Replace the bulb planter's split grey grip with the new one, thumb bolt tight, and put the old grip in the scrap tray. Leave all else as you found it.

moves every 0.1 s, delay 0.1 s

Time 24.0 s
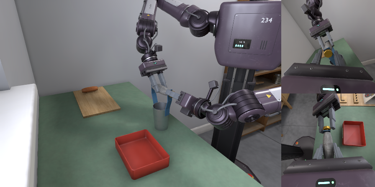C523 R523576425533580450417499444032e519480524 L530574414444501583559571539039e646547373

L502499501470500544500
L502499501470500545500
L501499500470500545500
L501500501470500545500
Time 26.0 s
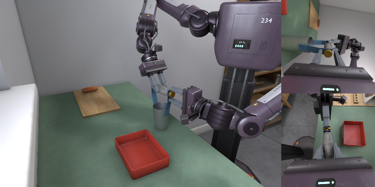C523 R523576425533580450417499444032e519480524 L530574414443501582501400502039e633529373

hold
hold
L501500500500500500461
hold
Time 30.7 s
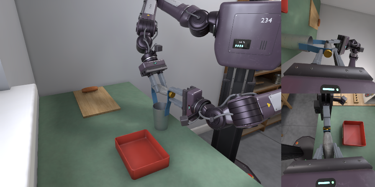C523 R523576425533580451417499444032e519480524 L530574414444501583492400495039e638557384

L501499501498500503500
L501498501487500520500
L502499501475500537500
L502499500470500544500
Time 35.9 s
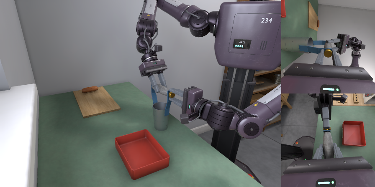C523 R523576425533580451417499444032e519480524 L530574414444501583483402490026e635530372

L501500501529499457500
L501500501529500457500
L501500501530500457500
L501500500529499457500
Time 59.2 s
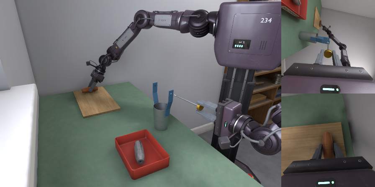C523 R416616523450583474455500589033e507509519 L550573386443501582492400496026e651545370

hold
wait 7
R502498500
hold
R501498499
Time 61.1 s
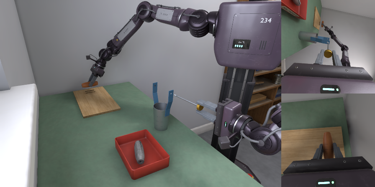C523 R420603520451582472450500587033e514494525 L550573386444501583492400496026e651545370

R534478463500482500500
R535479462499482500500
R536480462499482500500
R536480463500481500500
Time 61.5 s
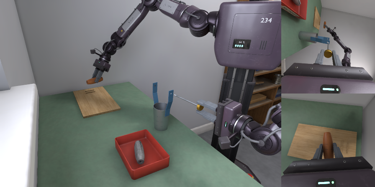C523 R434593503460582460429499571033e520480525 L550573386444501583492400496026e651545370

R536480463500481500500
R537480463499482499500
R538481463499482499500
R538482465500482500500
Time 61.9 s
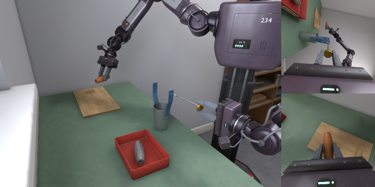C523 R450584486472583451412499548033e525470521 L550573386443501582492400496026e651545370

R539483466500482500500
R540483466499482500500e510485493
R541483467499482500500e510486493
R541484467500482500500e509486490
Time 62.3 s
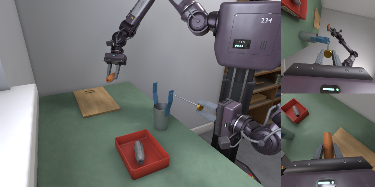C523 R467577471487582445402499522033e531461518 L550573386443501582492400496026e651545370

R542486468500482499500
R542486469500482499500
R543487469500481500500e509491495
R544487469499482500500e509499508
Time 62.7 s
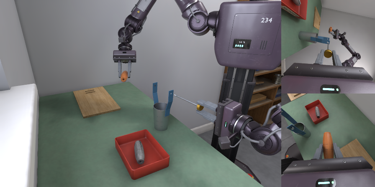C523 R485571456503583444400499494033e536455514 L550573386443501582492400496026e650545370

R544487471499482500500e508506518
R544487471500482500500e503511520
R544488471500482500500e497515519
R543489472500482500500e490519517
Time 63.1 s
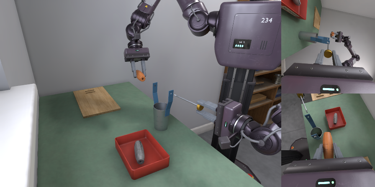C523 R505566442518583447406499467033e538459522 L550573387443501582492400496026e651545370

R539490475500484500500e485521513
R532493479500487500500e481521508 L501499502
R520501487500492500500e482515500 L498500505
R510508494499496500500 L495501508
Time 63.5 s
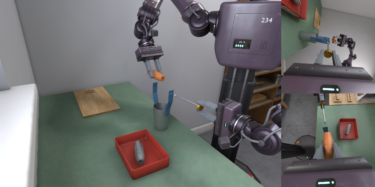C523 R520563432529583452416499446033e532467526 L549573387443501582492400496026e650545370

R504507499
L500499503
R502499501
hold
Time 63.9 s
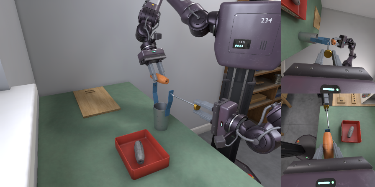C523 R521566431530582452417499445033e531468526 L548574389443501582492400496026e649546371

hold
hold
hold
R501499501 L502499500
R501499501
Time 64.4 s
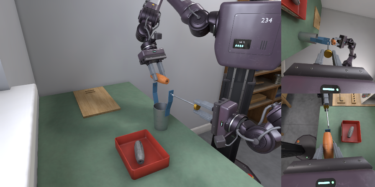C523 R521566431530582452417499445033e531468526 L548574388443501582492400496026e649546371

hold
hold
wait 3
R503499497 L501498501
R506500493499501499500
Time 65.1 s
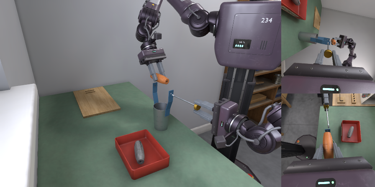C523 R521565430530582452417498445033e530468525 L548574388443501582492400496026e649546371

R507501490498501498500
R508501489496500498500
R508502491495500498500
R507503494496500498500
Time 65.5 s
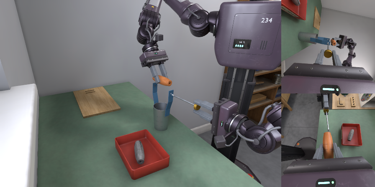C523 R524567426533579448416499445033e527471525 L547574388443501582492400496026e649546371

R504505497498500498500
R502506499
R501506501 L502499501
R500504502
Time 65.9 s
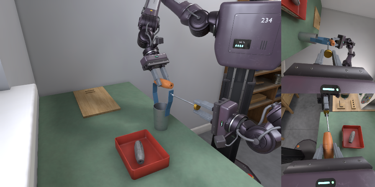C523 R525570425534577446416499445033e524473524 L548574388443501582492400496026e649546371

R500501503
R500500504
R500501503500500501500
R500502502
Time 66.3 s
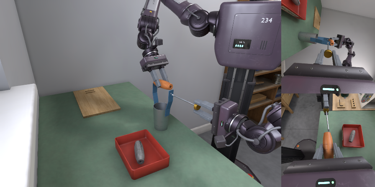C523 R524571426534577446416499446033e525473524 L548574388443501582492400496026e649546371

R501504501502500501500
R501506500503500502500
R501507500503500502500
R502507500503500503500
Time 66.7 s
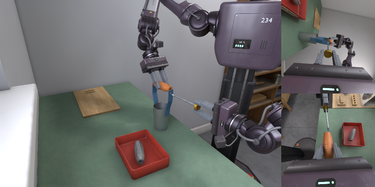C523 R524573426532580449416499445033e522473523 L548574388443501582492400496026e649546371

R502506501504500503500
R502504501503500502500 L502499502501501500500
R502502500502500501500 L501500504501503501500
R502501500501500501500 L499501505501504501500
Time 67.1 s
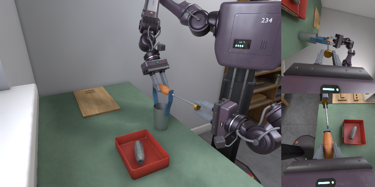C523 R524576425530583453416499445033e520474521 L548574389445500584492400495026e647544371

R501500500
hold
hold
hold
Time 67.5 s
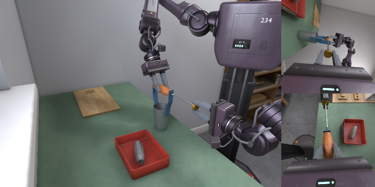C523 R524576425529583453416499445033e520474520 L547574389447500585492400495026e645542371

L502499502
hold
hold
L502498501
hold
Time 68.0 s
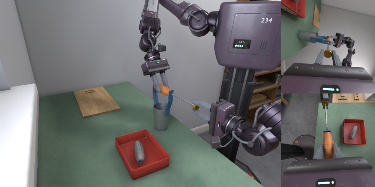C523 R524576425529583453416499445033e520474520 L547574389447500585492400495026e645543371

hold
hold
L501498504
L500498506
L499499506
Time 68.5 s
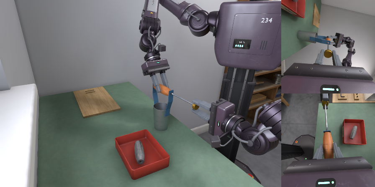C523 R524576425529583453416499445033e520474520 L547574390447500585492400495026e645543371

L498499506
L498498507
L499498507
hold
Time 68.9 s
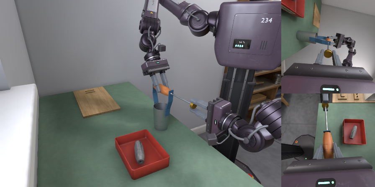C523 R524576425529583453416499445033e520474520 L545574392447500585492400495026e645545372

hold
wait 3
L502498502
L502498503
hold
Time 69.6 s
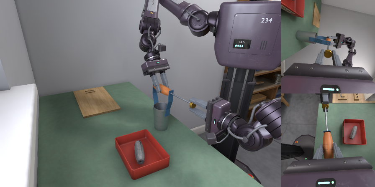C523 R524576425529583453416499445033e520474520 L545574393447500585492400495026e645545372

hold
hold
L497498508
L493498516501499501500
L490498520
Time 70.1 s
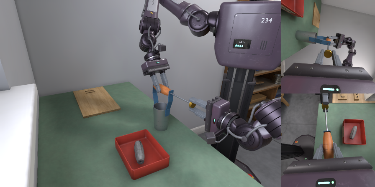C523 R524576425529583453416499445033e520474520 L544574395447500585492400495026e645547373

L490498521
L489498521
L490498520
L490498520
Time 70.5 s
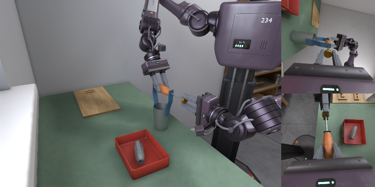C523 R524576425529583453416499445033e520474520 L538574404446500584492400495026e643552377

L490498520
L491498518
L493498515
L496498511500499501500
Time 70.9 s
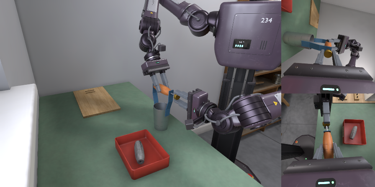C523 R524576425530583453416499445033e520474520 L533574411446500584492400495026e641554380

L498498509498499504500
L500498505488500519500e502496496
L501498503478500535500e504491491
L502498501473500543500
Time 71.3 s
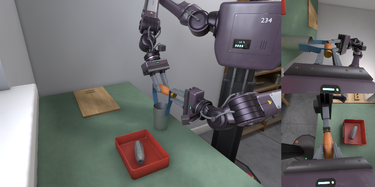C523 R524576425530583453417499445033e520474520 L532574414445500584512401508026e643554379

L502498501472500545500
L502498502472500545500
L502498502471500544500
L502498502471500544500
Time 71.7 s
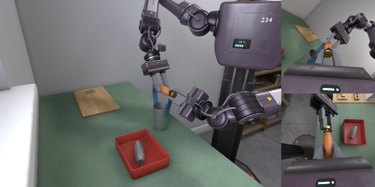C523 R524576425529583453416499445033e520474520 L532574414445499584568441544026e645550375

L502499501472500544500
L502499501472500544500
L502499501472499544500
L502499501472499544500
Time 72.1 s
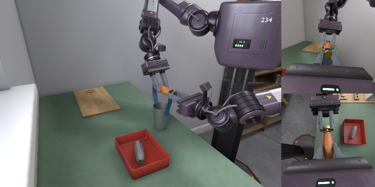C523 R524576425529583453416499445033e520474520 L532574414445499584582518554026e647547372

L501499501471500544500
L501499501471500544500
L501499501472499544500
L501498501473499543500
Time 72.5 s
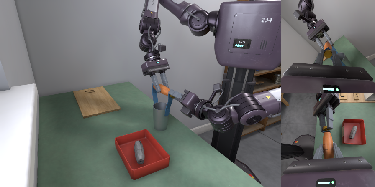C523 R524576425529583453416499445033e520474520 L532574414445500584546583530026e647542370

L501498501472499543500
L501498501472500544500
L501498501472500544500
L501498501473500544500
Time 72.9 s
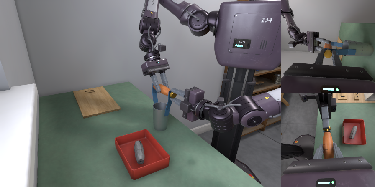C523 R524576425529583453416499445033e520474520 L532575414446500584483598488026e645538369

L501498501473500545500
L501497501472500545500
L501497501472499544500e488493503
L501497501473500544500
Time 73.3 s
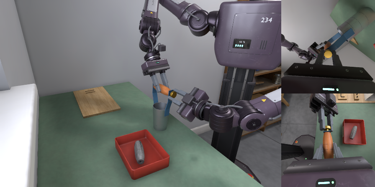C523 R524576425529583453416499445033e520474520 L532575414445500584429552453026e642534369

L502498501473500544500
L502498501472500544500
L502498501472500544500
L502498502472500543500
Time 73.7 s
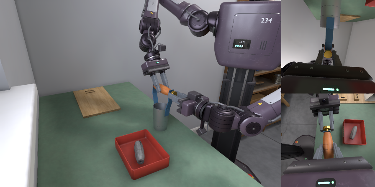C523 R524576425530583453416499445033e520474520 L532574414445499583419475447026e637532371

L501498502472500543500e492500505
L501498501472500544500
L502498501472500544500e493501505
L502498502472500544500
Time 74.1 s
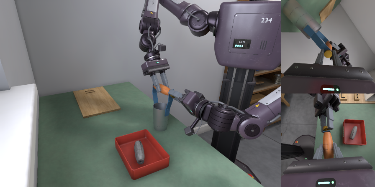C523 R524576425530583453417499445033e520474520 L532574414445500584459413472026e634531373

L502499502474500540500
L502499502484500525500
hold
hold
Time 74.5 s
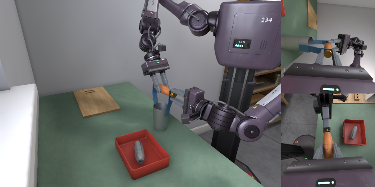C523 R524576425530583453417499445033e520474520 L532574414445500584504400503026e631530374

L502499502501500500500
L502499502501500500513
hold
hold
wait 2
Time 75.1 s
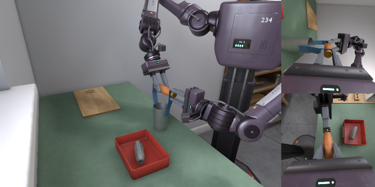C523 R524576425529583453416499445033e520474520 L532574414445500584505400503037e631530374

hold
L502499500502500496500
L501499500513500480500
L501499500524500463500
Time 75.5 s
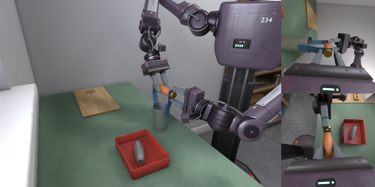C523 R524576425529583453416499446033e520474520 L532574414445500584498400498039e632530374

L502500500529500456500
L502499500529500455500
L502499501529500455500
L502499501530500455500
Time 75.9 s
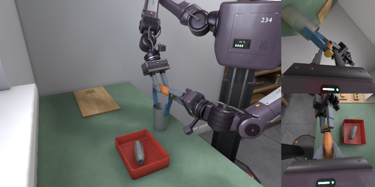C523 R524576425529583453416499445033e520474520 L532574414445500584438433459039e638532371

L501499501530500455500
L501499500529500455500
L502499500529500455500
L502499501529500455500
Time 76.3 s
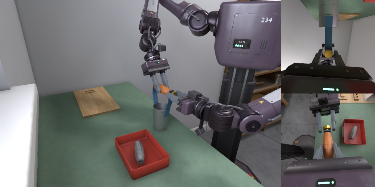C523 R524576425529583453416499445033e520474520 L532574414445500584417510445039e642535369

L501499501529500456500
L501499501530501456500
L502499500529501455500
L502499500529500455500
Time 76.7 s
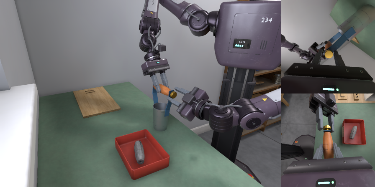C523 R524576425529583453416499445033e520474520 L532574414446499584450581469039e645539369

L501499501529500455500
L501499501529500455500
L501499500529500455500
L502500500529501455500
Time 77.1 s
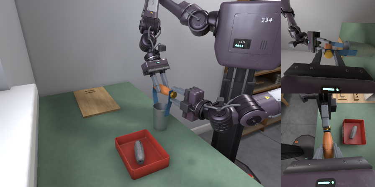C523 R524576425529583453416499445033e520474520 L532574414445499583516598512039e647544371

L502499500529501455500
L501499501529500455500
L501499501529500455500
L501499501529501455500
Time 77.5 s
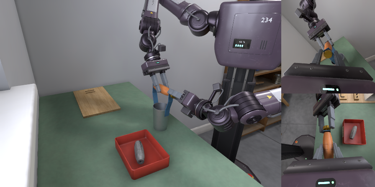C523 R524576425529583453416499445033e520474520 L532574414445500583572550548039e647548373

L501499501529501455500
L502499501529500455500
L502499501529500456500e494506506
L501499500530500456500
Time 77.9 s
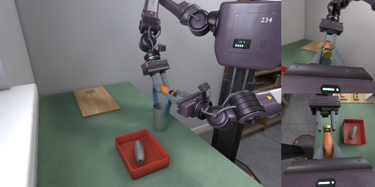C523 R524576425529583453416499445033e520474520 L532574414445500584580470552039e645552376

L501499501530501455500
L502499501529501455500
L502499501529501455500
L502498501528500457500
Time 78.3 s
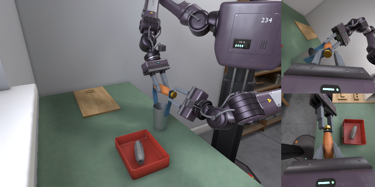C523 R524576425529583453416499445033e520474520 L532574414445500584535409522039e641555381

L502499501521500468500
L502499501513500481500
L501499501506500491500
hold
